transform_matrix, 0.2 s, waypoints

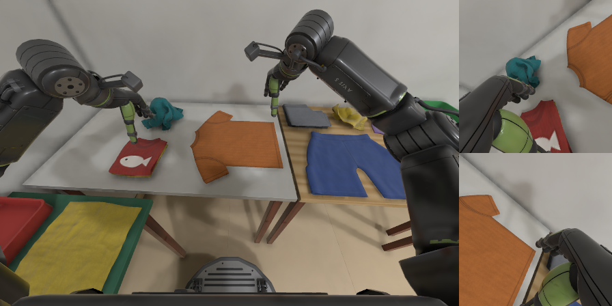R 557 -131 1024, 1 0 -100, 100 0 1, 96, tips 15 -12 123, 21 106 124, 4 106 125, -13 107 122, -28 104 102. L 462 260 1002, 0 0 -100, -100 0 0, 96, tips 15 12 123, 21 -106 124, 4 -106 125, -13 -107 122, -28 -104 102. Base. Camera 92 1 1298, 67 0 -74, 0 -100 0
right matrix: 0.000 1.000 0.005 0.557 1.000 0.000 -0.001 -0.131 -0.001 0.005 -1.000 1.024; gripper: 0.096; thumb: 0.015 -0.012 0.123; index: 0.021 0.106 0.124; middle: 0.004 0.106 0.125; ring: -0.013 0.107 0.122; little: -0.028 0.104 0.102
left matrix: 0.001 -1.000 0.005 0.462 -1.000 -0.001 -0.001 0.260 0.001 -0.005 -1.000 1.002; gripper: 0.096; thumb: 0.015 0.012 0.123; index: 0.021 -0.106 0.124; middle: 0.004 -0.106 0.125; ring: -0.013 -0.107 0.122; little: -0.028 -0.104 0.102
base: 0.000 0.000 0.000

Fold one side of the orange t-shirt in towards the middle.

right matrix: 0.000 1.000 -0.001 0.567 1.000 0.000 -0.001 -0.131 -0.001 -0.001 -1.000 1.018
left matrix: 0.000 -1.000 -0.001 0.472 -1.000 0.000 -0.001 0.260 0.001 0.001 -1.000 0.998
base: 0.056 0.000 0.000
